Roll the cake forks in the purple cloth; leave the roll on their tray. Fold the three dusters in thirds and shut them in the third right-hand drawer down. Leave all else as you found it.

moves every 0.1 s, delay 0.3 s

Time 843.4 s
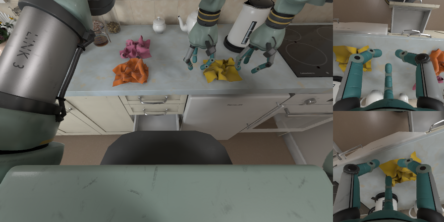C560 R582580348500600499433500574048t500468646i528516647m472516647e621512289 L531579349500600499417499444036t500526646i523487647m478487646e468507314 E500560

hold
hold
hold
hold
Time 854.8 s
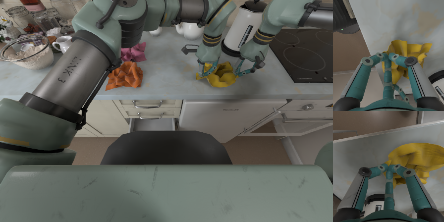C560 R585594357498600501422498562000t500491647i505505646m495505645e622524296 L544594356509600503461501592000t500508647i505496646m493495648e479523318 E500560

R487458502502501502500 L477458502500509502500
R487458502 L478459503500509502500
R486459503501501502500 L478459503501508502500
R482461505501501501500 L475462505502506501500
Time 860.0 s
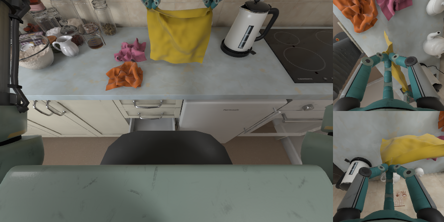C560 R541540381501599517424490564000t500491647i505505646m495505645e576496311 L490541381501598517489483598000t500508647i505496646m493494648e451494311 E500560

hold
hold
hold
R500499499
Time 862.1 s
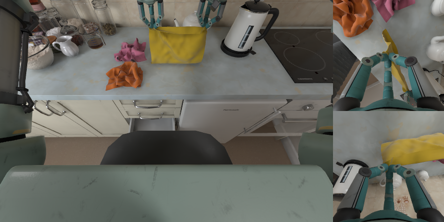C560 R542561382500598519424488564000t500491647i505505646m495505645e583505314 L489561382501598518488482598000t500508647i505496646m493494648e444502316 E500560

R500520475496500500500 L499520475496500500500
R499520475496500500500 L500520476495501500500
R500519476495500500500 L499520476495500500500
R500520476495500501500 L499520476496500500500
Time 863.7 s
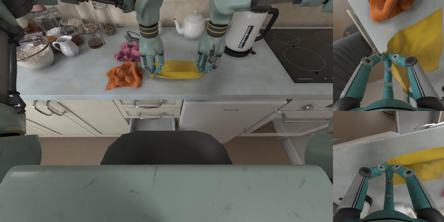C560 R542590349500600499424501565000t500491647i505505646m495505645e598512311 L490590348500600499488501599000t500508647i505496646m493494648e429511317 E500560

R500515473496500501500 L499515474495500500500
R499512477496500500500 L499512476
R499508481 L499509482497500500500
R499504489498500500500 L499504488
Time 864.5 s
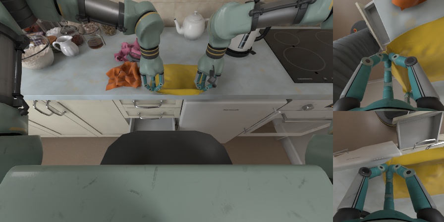C560 R542598336499600491424505565000t500491647i505505646m495505645e602516310 L490598336500600491489509599000t500508647i505496646m493494648e427515319 E500560

hold
hold
hold
L500499500
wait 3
R500498502499500500500 L499497502499500500500
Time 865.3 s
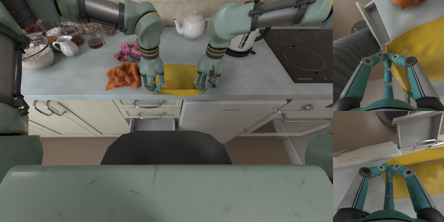C560 R542598336499600491424505565000t500491647i505505646m495505645e602516310 L490598336500600491489509599000t500508647i505496646m493494648e427515319 E500560

R500497506498500500500 L499496506498500500500
R500495512496500500500 L499495512496500501500
R500495517494500499500 L499495517494500501500
R500496520493500499500 L499496520493500501500
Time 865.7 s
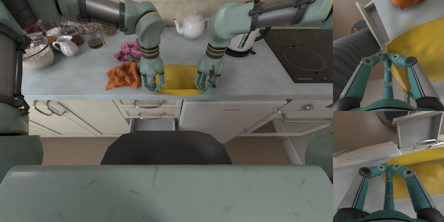C560 R543597338499599490424506565000t500491647i505505646m495505645e602516311 L490597337500599490489510599000t500508647i505496646m493494648e427515319 E500560

R500499521493500500500 L499499521493500500500
R500502521494500500500 L499502520494500500500
R500503520494500501500 L499503520494500500500
R500506519494500500500 L499505518494500501500
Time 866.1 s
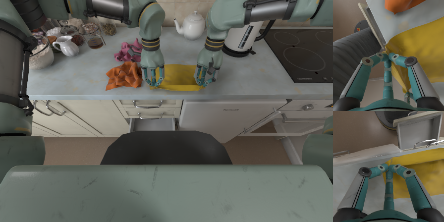C560 R543596344500598482424511564000t500491647i505505646m495505645e597517313 L490596343499598483489517598000t500508647i505496646m493494648e432517320 E500560

R500508517493500500500 L499508517493500501500
R499511517493500500500 L499511516493500501500
R499512516493500500500 L499513516493500500500
R499514514493500500500e480530513 L499515514493500500500
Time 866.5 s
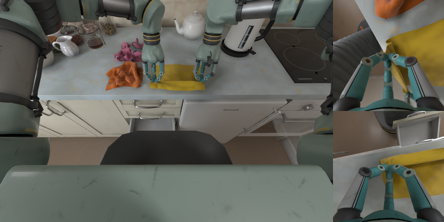C560 R543599351499596473424517563000t500491647i505505646m495505645e591521317 L489599351498596474489526596000t500508647i505496646m493494648e437521322 E500560

R500515511494500500500e482531512 L499516512494500500500
R500514508495500500500 L499514508495500500500
R500511505497500500500 L500510505496500500500
R500506502 L500505501
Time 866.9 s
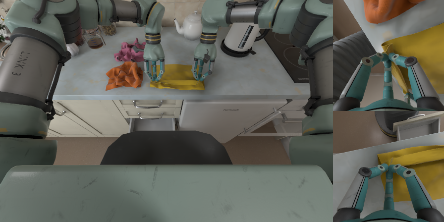C560 R543604356499594465424522561000t500491647i505505646m495505645e585530321 L489604356498594465488534593000t500508647i505496646m493494648e445528324 E500560

hold
R500499499500500500500
L499499498
hold
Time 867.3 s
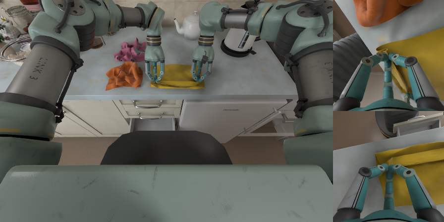C560 R543607357499593463424523561000t500491647i505505646m495505645e583533322 L489607357498593463488537592000t500508647i505496646m493494648e448531325 E500560

Rt500533475i464477461m534478464 Li464522462m540525457
Rt500523483i473482474m525483476 Lt500476483i474516475m530519471
Rt500502495i496495493m503496494 Lt500498495i496503494m507506491
Rt500487500i514506500m486506501 Lt500514499i514493500m488495498
Rt500485500i518509501m483508502 Lt500516500i517491501m485492499
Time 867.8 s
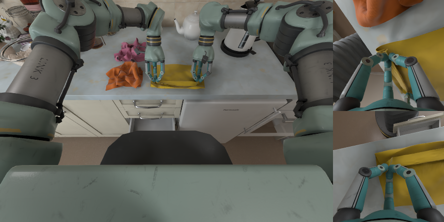C560 R543607357499593463424523561000t500491647i505505646m495506645e583534322 L489607357498593463488537592000t500508647i505496646m493494648e448531325 E500560

Rt500485501i518510502m482509503 Lt500517502i519490503m483491502
Rt500494501i508505502m492504502 Lt500507501i509495502m491495501
Rt500500501i502501501 Lt500501501i502499501m498499501
Ri499499500 Lt500498500
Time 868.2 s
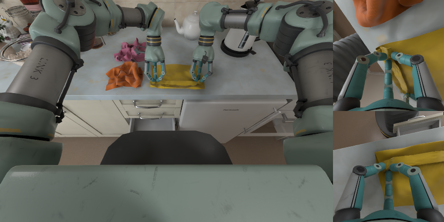C560 R543607357499593463424523561025t500477646i517510646m483510646e583534322 L489607357498593463488537592025t500522646i517490645m483490646e448531325 E500560

Rm501499500
Li499501500
hold
hold
hold
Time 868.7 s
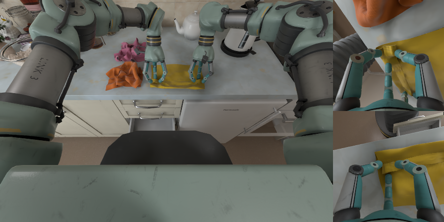C560 R543607357499593463424523561033t500475647i521512646m478512647e583534322 L489607357498593463488537592033t500525647i521488647m479488647e448531325 E500560

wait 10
R499496499501500500500 L498496498501500500500
R499493500502500500500 L498493499503500500500
R499488501505500500500 L498488500505500500500
R499485501506500500500 L499485501507500500500
R499483502507500500500 L499483501507500500500
R499482502507500500500 L499483502507500499500
R500485502506500500500 L499486502506499499500
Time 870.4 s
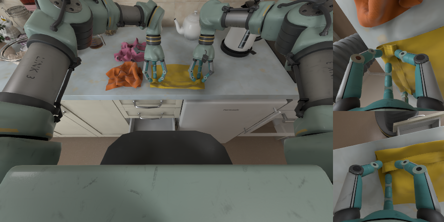C560 R543605358499594466424521561033t500475647i521512646m478512647e584531321 L489605357498594466488533594033t500525647i521488647m479488647e446528324 E500560

R500488501505500500500 L499489502505500499500
L499493500503500500500
hold
hold
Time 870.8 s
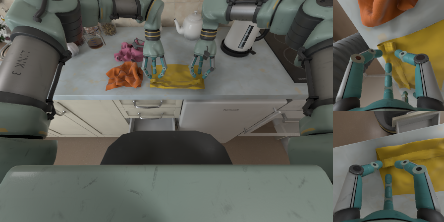C560 R543599360499596474424516563033t500475647i521512646m478512647e587527320 L489600359499597474488526596033t500525647i521488647m479488647e443524323 E500560

hold
R498499499502499499500t500492500i507504500m493504500 L500500498502500500500t500508500i507496500m493496500
R497500498504498499500t500484500i514508500m486508500 L501500498504501500500t500516500i514492500m485492500
R495501498507497500500t500478500i519511500m481511500 L503502498507502500500t500521500i519489500m481489500
R494502497509496500500 L503503498509502500500
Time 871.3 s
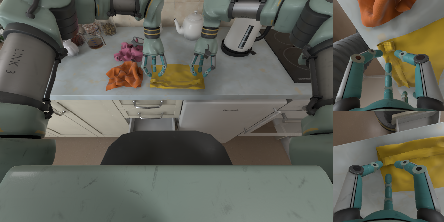C560 R543599360499597476424515563036t500474647i523513646m477513647e587527320 L489599359499597476488524596036t500527647i522487647m478487647e442523323 E500560

R494503498511496500500 L504504497510502500500
R494504498511496500500 L505503497511502499500t500503500
R494504498511496500500 L505503498511503499500
R493504498511495500500 L504504498511503499500
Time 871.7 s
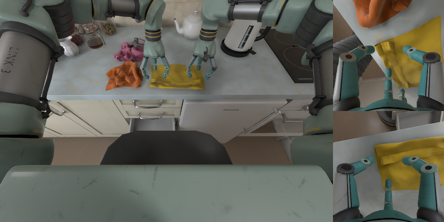C560 R541600360500599487421508560078t500452647i541523647m459523647e589526319 L490600359498599487491513599078t500547647i540477647m460477647e440522323 E500560

R493504498511495500500 L504504498511502500500e498496499
R493503498511495500500 L504504498511502500500e499496499
R494503498511496500500 L504504498511502500500e500496499
R494504498511496500500 L505504498511503499500
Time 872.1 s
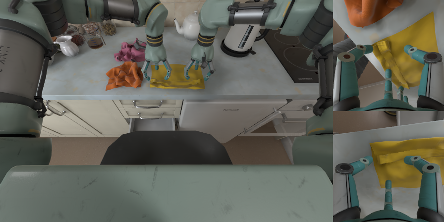C560 R539602360500600498418501557079t500452647i541524646m459524647e592527318 L492602360499600498494501600079t500548647i541476647m459476647e437520322 E500560

R494504498511496500500 L505504498511503499500
R493504498511496499500 L504504498510503499500
R494503498509496499500 L503503498509502500500
R495502498507497500500 L503502498507502500500
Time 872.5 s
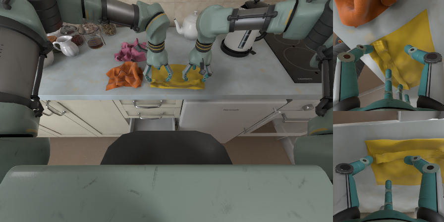C560 R537604360500599511415494553079t500452647i541524646m459524647e595527317 L494604360499599512497488599079t500548647i541476647m459476647e437518321 E500560

R497501498504498500500
hold
hold
hold
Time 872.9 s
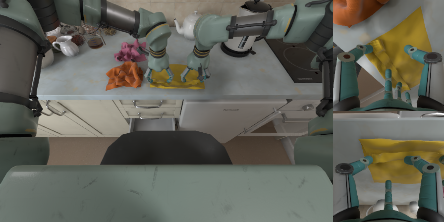C560 R535605360500598521413490548079t500452647i541524646m459524647e596528317 L495605360500598521499479598079t500548647i541476647m459476647e437518321 E500560

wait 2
R499501499 L499502500
R498504500 L499505502
R497506501 L499507503
R497506502 L500507504
R498504504 L500505505
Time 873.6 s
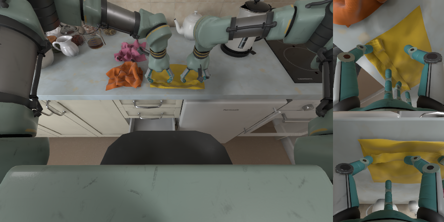C560 R535606360500598521413490548079t500452647i541524646m459524647e595528317 L495606360500598521499479598079t500548647i541476647m459476647e437518322 E500560

R499502506 L500503506
R500500507 L499500507
R500499507 L499499508
R500499507 L499499509
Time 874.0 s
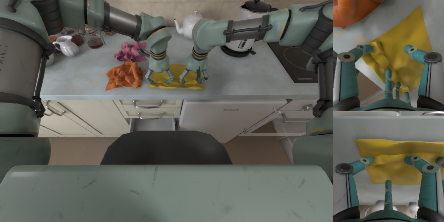C560 R534608362500598521413490548079t500452647i541524646m459524647e594530318 L495608362500598521499479598079t500548647i541476647m459476647e438520322 E500560

R499499508 L500499508
R499499508 L500499508
R499498508 L500499507
L499499505
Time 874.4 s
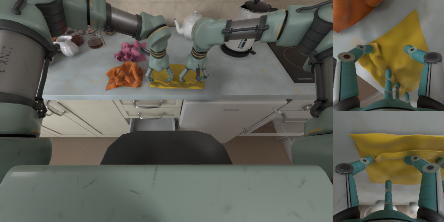C560 R534608365500598521413490548079t500452647i541524646m459524647e593531318 L495608365500598521499479598079t500548647i541476647m459476647e438522323 E500560

hold
L499498500
hold
hold
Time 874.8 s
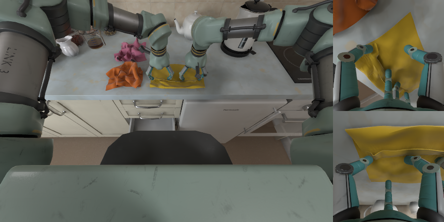C560 R534608367500598521413490548079t500452647i541524646m459524647e592531319 L495608368500598521499479598079t500548647i541476647m459476647e439522323 E500560

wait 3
L500498499
hold
hold
R500499503 L499499503
R500499507 L499499506
R499499510 L499499509
R499499510 L500499510500499499500
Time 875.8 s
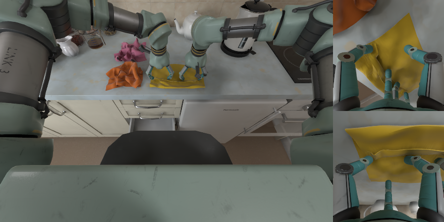C560 R534608368500598521413490548079t500452647i541524646m459524647e592531319 L495608369500598521499479598079t500548647i541476647m459476647e439522323 E500560

R499499510500500501500 L500499510
R500499510 L500498510
R500497509 L500497509
R500496509 L500496509
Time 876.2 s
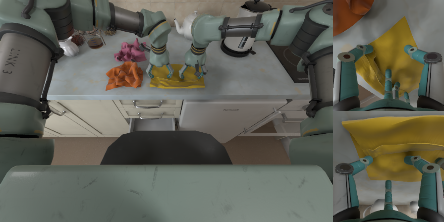C560 R534608371500598521413490548079t500452647i541524646m459524647e590533320 L495608372500598521499479598079t500548647i541476647m459476647e440524323 E500560

R499494509 L500495508
R499494509 L499494508
R499492507 L499492507
R499491506 L499491506
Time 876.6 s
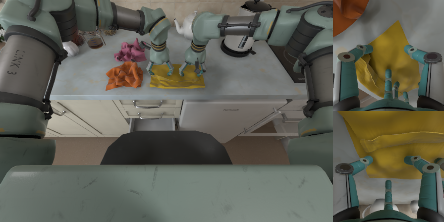C560 R534608375499598521413489548079t500452647i541524646m459524647e589533320 L495608376500598521498479598079t500548647i541476647m459476647e442525324 E500560

R500489504 L499489504
R500488503 L500488503
R500488502 L500488502
R499488502 L500489502
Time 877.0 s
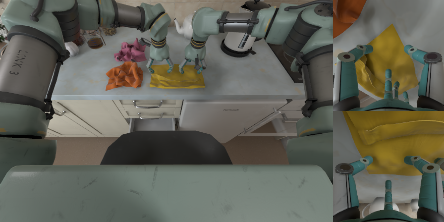C560 R534605378499598521413489548079t500452647i541524646m459524647e588533321 L495605378500598521498479598079t500548647i541476647m459476647e443524323 E500560

L499492501
R499495500
hold
hold
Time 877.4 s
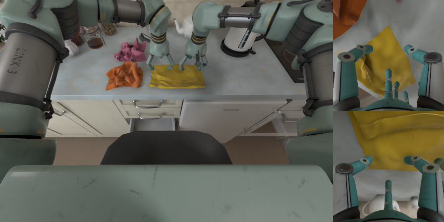C560 R534602379499598521413489548079t500452647i541524646m459524647e587531321 L495602380500598521498479598079t500548647i541476647m459476647e444523323 E500560

R494496492499500497500 L496498500498494500500t500496500i496502500m504502500
R489494484498501495500 L492498502497488499500t500488500i490506500m510506500
R483492478498501493500 L489498504495482499500t500488500i490506500m510506500
R483492477498501493500 L487498505495481499500t500488500i489506500m511506500
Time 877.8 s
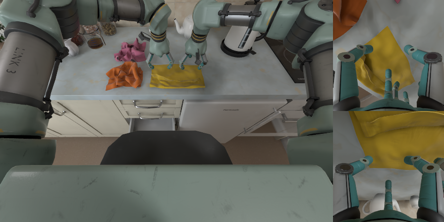C560 R534601379500598521413490548079t500452647i541524646m459524647e587531321 L495601380500598520497480598078t500547647i541477647m459477647e444523323 E500560

R482492476498500493500 L488498505495481499500t500487500i489506500m511506500
R483492477497501493500 L488498505495481499500t500494500i495503500m505503500
R483492477497501493500 L489498504495481499500t500490497i488507496m513508496
R484493478497501493500 L489497504495481499500t500496500i497502500m504502500
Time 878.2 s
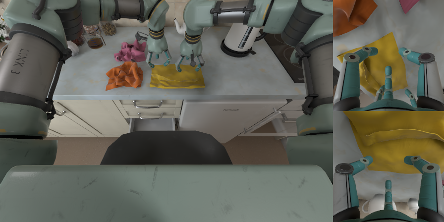C560 R528599370509598518413499549079t500452647i541524646m459524647e581525321 L491601382497599513473486595044t500529647i526485647m474485647e446524324 E500560

R485497481 L492498503495481498500t500491497i489506496m511506496
R487502484499500497500 L494499502496482498500t500481492i477513488m523513487
R488506487 L497500500496483498500t500502501i501499501m498499501
R489507489 L498500499497483498500
